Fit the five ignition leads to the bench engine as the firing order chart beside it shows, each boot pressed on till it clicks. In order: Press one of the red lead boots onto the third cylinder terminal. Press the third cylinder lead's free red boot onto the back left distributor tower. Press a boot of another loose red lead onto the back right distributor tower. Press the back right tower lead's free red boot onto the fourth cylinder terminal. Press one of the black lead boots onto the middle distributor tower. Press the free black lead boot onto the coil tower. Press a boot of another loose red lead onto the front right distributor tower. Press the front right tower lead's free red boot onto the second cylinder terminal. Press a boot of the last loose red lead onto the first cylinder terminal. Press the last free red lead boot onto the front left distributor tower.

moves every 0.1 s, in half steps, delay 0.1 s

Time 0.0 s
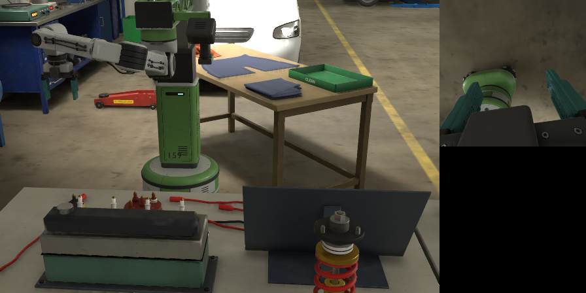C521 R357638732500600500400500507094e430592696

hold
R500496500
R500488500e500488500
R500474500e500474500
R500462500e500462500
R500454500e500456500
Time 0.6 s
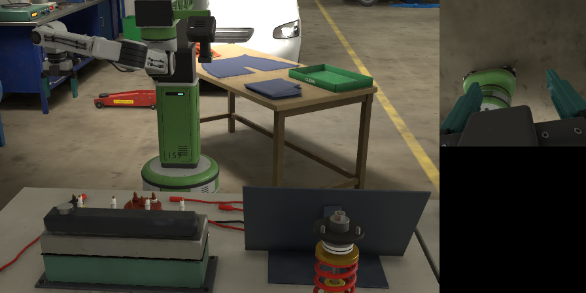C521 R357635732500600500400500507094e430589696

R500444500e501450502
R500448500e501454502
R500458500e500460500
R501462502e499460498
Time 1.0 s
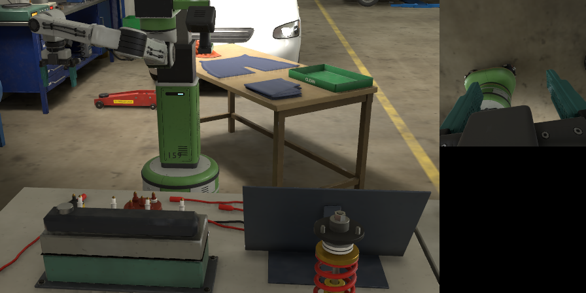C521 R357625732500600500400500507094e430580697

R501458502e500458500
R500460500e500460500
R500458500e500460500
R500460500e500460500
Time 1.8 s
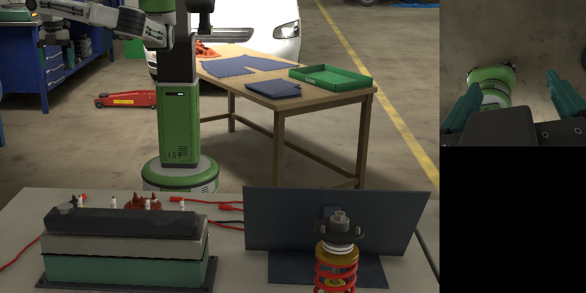C521 R357608732500600500400500507094e430563697

R500462500e500460500
R500460500e500460500
R500460500e500460500
R501466502e499462498
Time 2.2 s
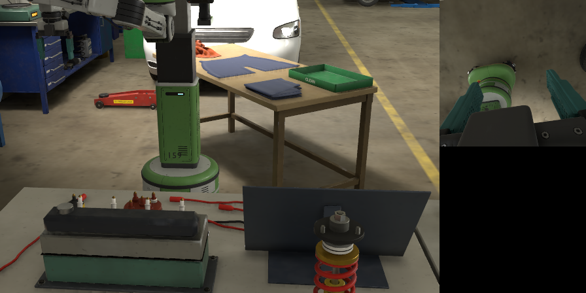C521 R357600732500600500400500507094e430554697

R500476500e499470498
hold
R500498500
hold
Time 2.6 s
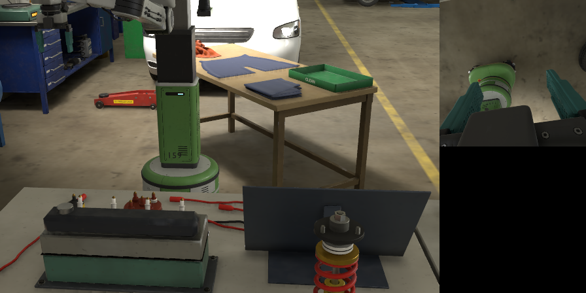C521 R357595732500600500400500507094e430548696

hold
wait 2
B501500500
B504502500
B508504500
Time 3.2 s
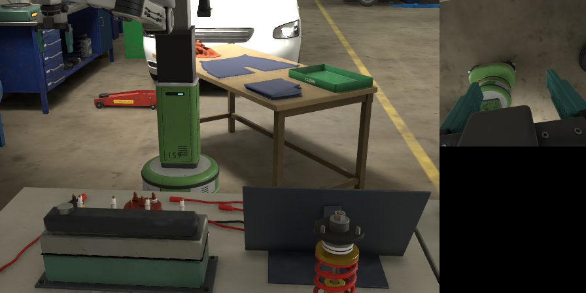C521 R357595732500600500400500507094e430549696

B513506499
B518508499
B521510499
B525511499
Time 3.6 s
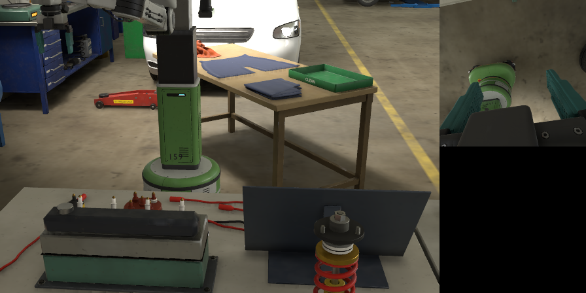C521 R359595727500600500400500507094e432549691

B528512499
B531514499
B534516499
B536516499
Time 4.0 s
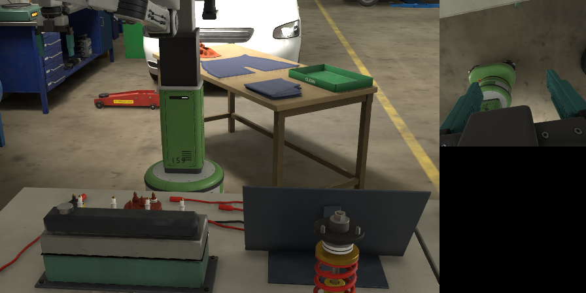C521 R363595714500600500400500508094e436549678

B538516498
B538517498
B539518499
B539518499
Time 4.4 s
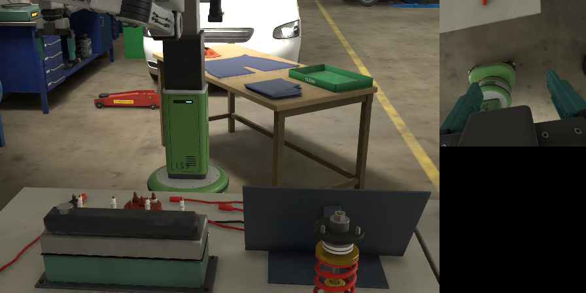C521 R368595698500600500400500508094e441549662

B538517498
B537517498
B536516499
B534515499
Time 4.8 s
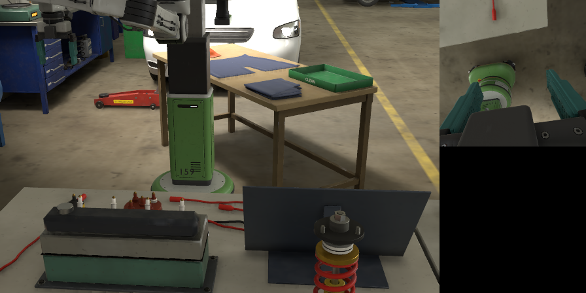C521 R374595681500600500400500509094e447549644

B531514499
B528513499
B525511499
B521509499
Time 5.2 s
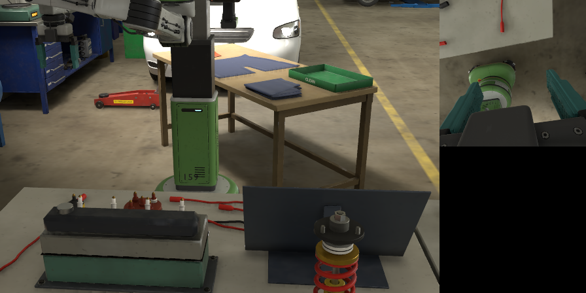C521 R379595667500600500400500509094e451549630

B517507499
B512506499
B508504500
hold
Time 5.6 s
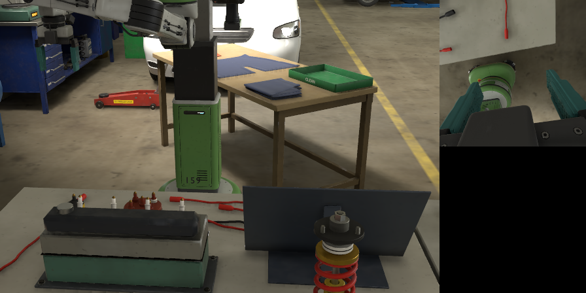C521 R381595659500600500400500509094e453549622

hold
hold
hold
R513506495502502499460
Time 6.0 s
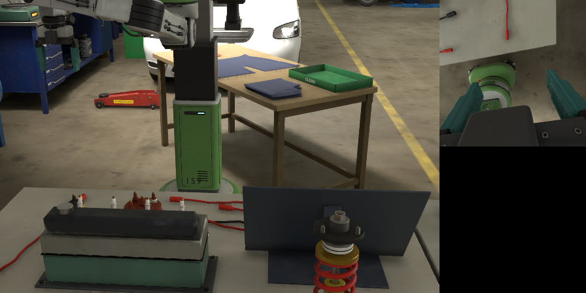C521 R381594658500600500400500509094e454549621

R529514491501506497460
R555526482504512494460
R577538478506516493500
R594544471507518491460
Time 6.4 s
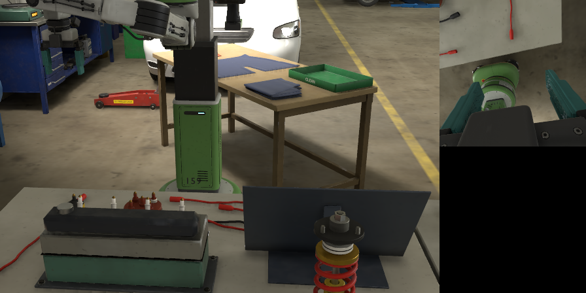C521 R387598656502600502401502514087e459552620

R600546469507522491460e599518499
R600548469509522490467e604502508
R601548468508522488500e599514510
R601548468508522488500e591542511
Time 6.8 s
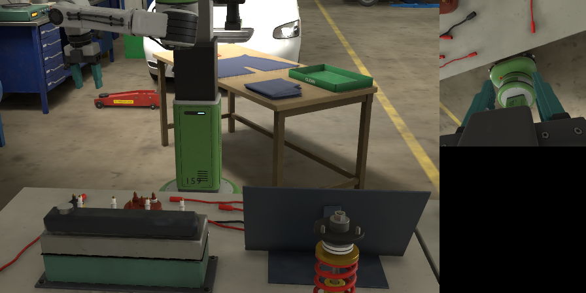C521 R407607650509599506404507528051e480557619

R601548468507522491500e588556516
R601548466507522491500
R601546466508522488500
R601546466508522488500
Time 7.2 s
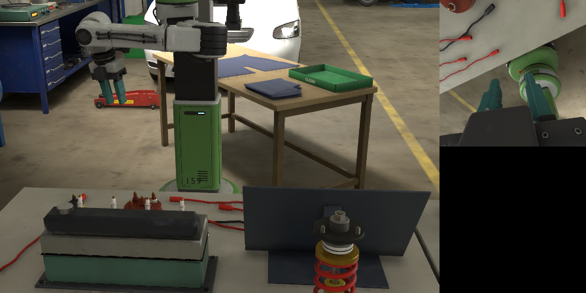C521 R429618643517598510411511544036e499567622

R601548468506522489500
R601548468506522489500
R601546466507522491500e571548547
R601546466507520491500e570566552
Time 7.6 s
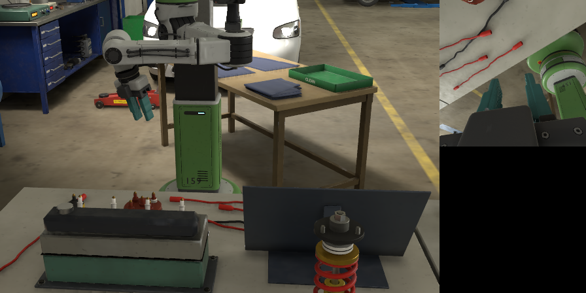C521 R450628635526596511420515558036e517574630

R601546466506520489500e559558552
R599546467508522488500e555540551
R598548465508522488500e552522550
R600548464507522491500e548508550
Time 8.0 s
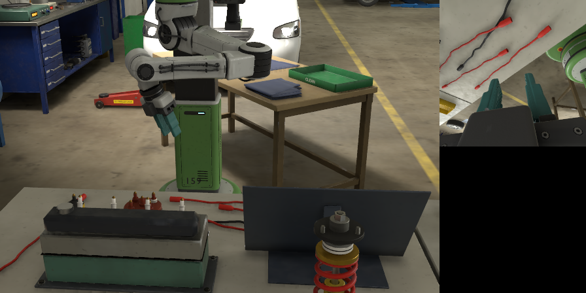C521 R471638628535593513431516570036e530585641

R600546464507522491500e543504548
R601546466506522489500e539498545
R601546466506524489500e535504544
R600546464507524491500e529506540
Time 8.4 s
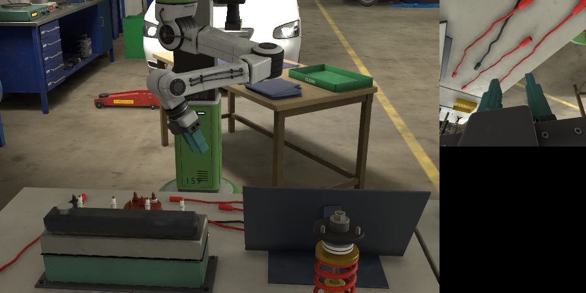C521 R492648621543590512444516581036e540586651

R600546464507522491500e526510539
R600546464507522491500e522504532
R600546464507522491500
R599546462506522489500
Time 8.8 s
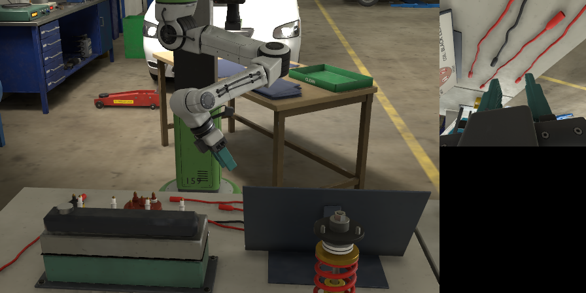C521 R513658613551586509459515590036e545588659

R598546465506522489500e510508520
R598546465507522491500
R597546463507522491500
R599546462507524491500
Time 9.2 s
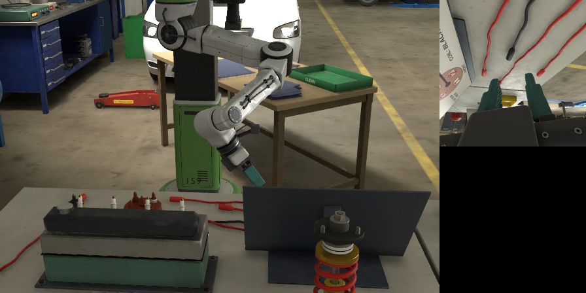C521 R534668606558581505475512596036e548589663

R597546463505524491500
R597546463505522491500
R597546463506522489500
R597546461506522489500
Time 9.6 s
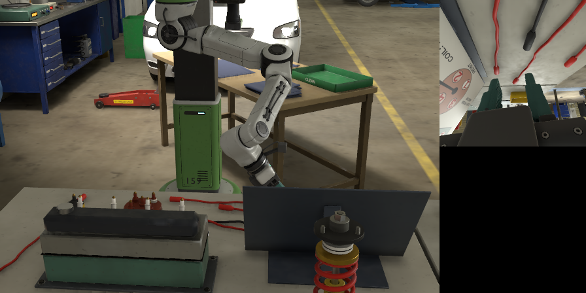C521 R555678598564577500491507599036e548592664

R595546462505522491500e486524486
R591546464505522491500e483524485
R580544468506520493500e480528482
R556534478502514495500
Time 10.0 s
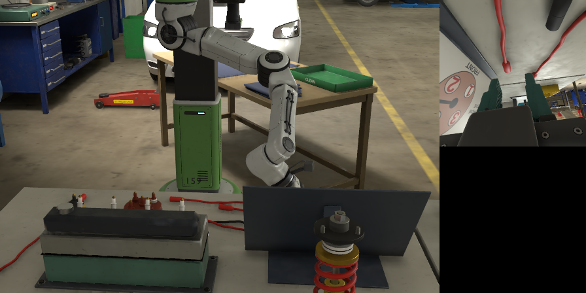C521 R576688591569572494507502600036e545597661

R533522487501508497500
R512512493
hold
R497500499
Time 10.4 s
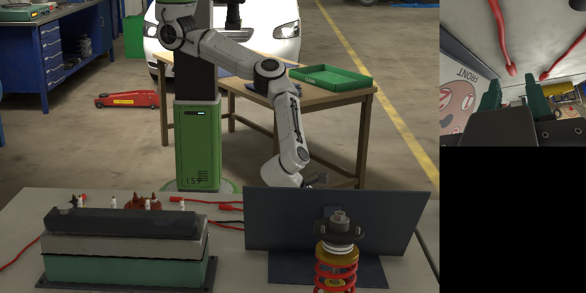C521 R585694587570571491514499599036e542601659

hold
hold
R512508497
R528520495
R540532493
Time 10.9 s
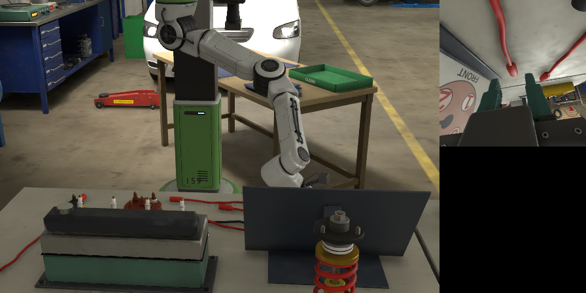C521 R585694587570571490514500599036e542602658

R544536491
R535532495
R521522498497500499464
R510510498
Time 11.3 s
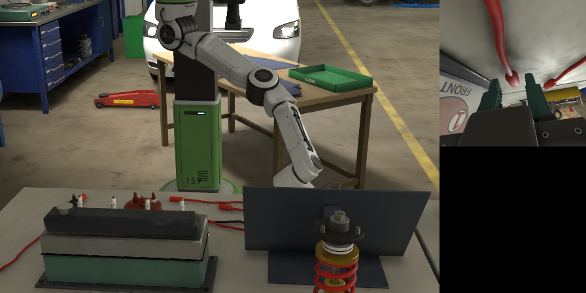C521 R593701586570571491514500599036e536609655

R504504500500500500500
hold
R500500500
hold
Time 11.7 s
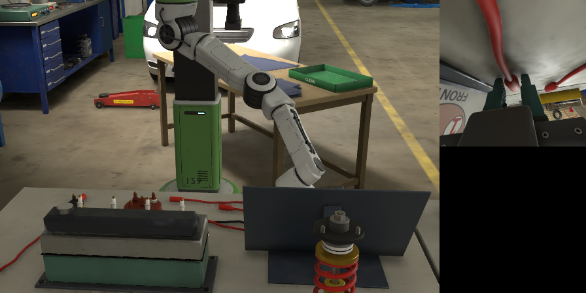C521 R595703586570571490514500599020e534610654

hold
hold
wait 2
R496490500499500503500
R489474500498500505500
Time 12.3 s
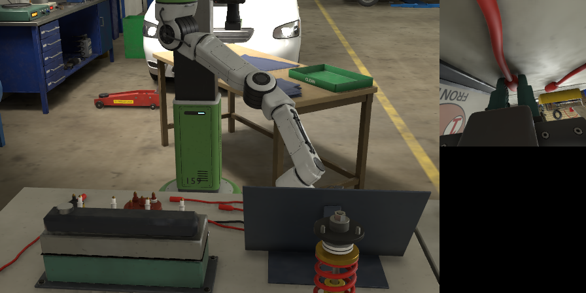C521 R595703586570571490514500599017e534610654

R477448503497498510500
R464430506496498517500
R451416507493496525500e558430552
R441412509492496529500e551430553
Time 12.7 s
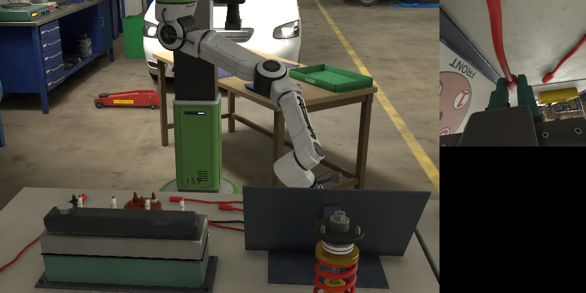C521 R589691586563577489513504599017e543602660

R428414507493496531500e542440550
R421418508493496531500
R418420509493496531500e528478553
R418420509493496531500e523490551
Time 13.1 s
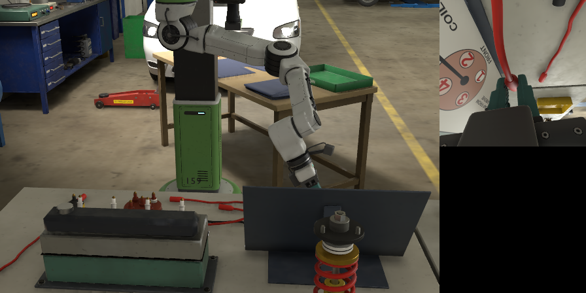C521 R574674588547587485508512599017e552590671

R415422508492496529500e516506545
R412422505492498529500e512504534
R407428505493498531500e509500527
R405430504493496531500e507492517
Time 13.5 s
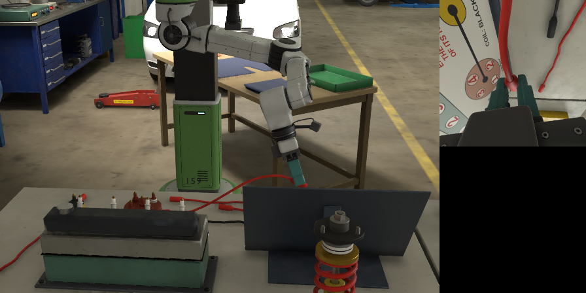C521 R556658590528594481503519598017e556589680

R401432501491496532500e504494509
R400436499491496532500e501498504
R398440498493496531500e499502496
R393446496493498531500e496506491
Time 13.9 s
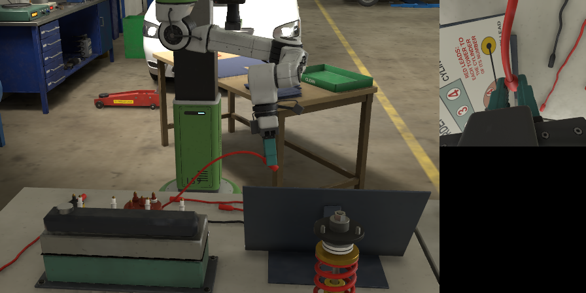C521 R536644590508597476496524597017e557588683

R389452493492498529500
R389458491492496529500
R386466490491496532500
R387474487491496532500e487528477
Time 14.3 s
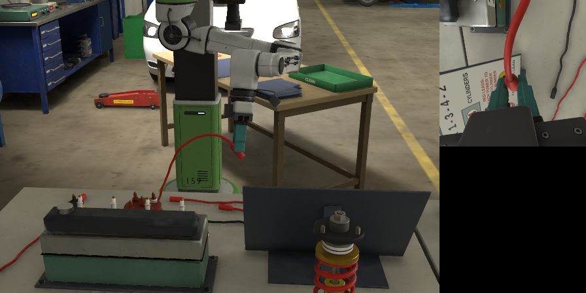C521 R513634589489595471488528595017e556590680

R385484481492498529500
R384492480492498529500
R383504478490498530500
R385510477490496530500e468552468
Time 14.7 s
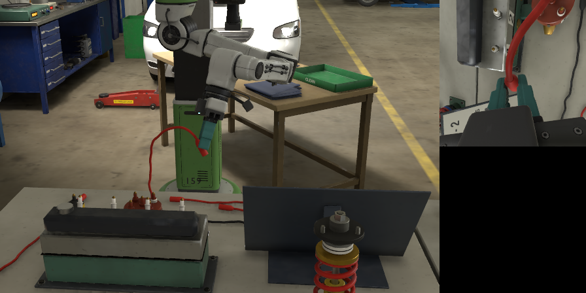C521 R489632585469589465480530593017e552597674

R386516474492496529500e464556469
R390520473492498529500e458562470
R391528470491498532500e453568474
R393532470490496530500e452566478
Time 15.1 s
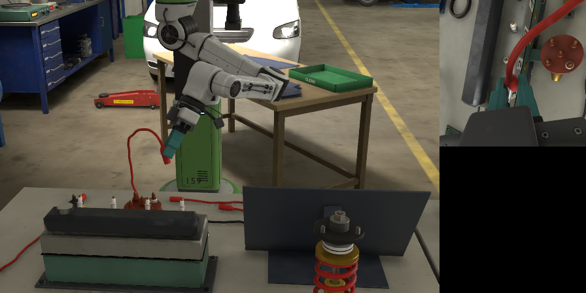C521 R465635580452578460472530591017e544609667

R396536471492496529500e447568480
R399538469492496529500e442570484
R413542470493496526500e442566491
R431542472494498522500e448556495
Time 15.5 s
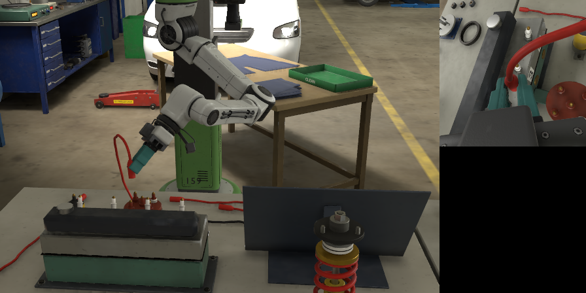C521 R444643573439564454463528589017e533623662

R455534479495498515500
R477524486497498508500
R491512493
hold
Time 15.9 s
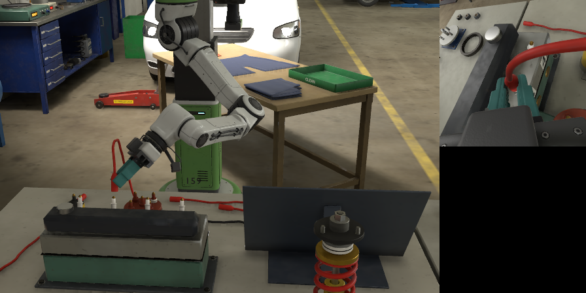C521 R435650569433557452459526587017e524632662

hold
hold
hold
R502504499
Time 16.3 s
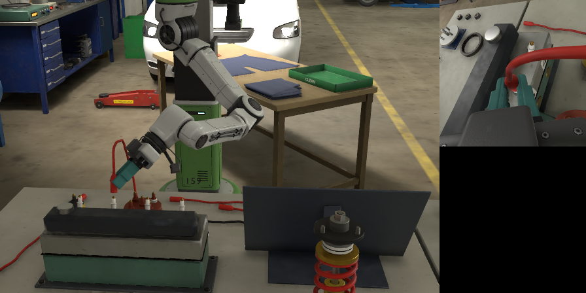C521 R435650569433557452459527587017e524632662

R501510497
R500518496
R500524494
R499528492
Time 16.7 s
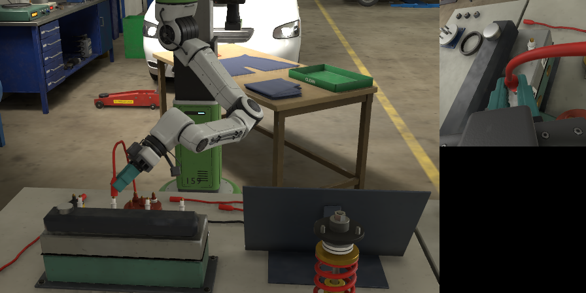C521 R435653569433557452459527587017e523633662

R501528491
R501526493
R501526493
hold
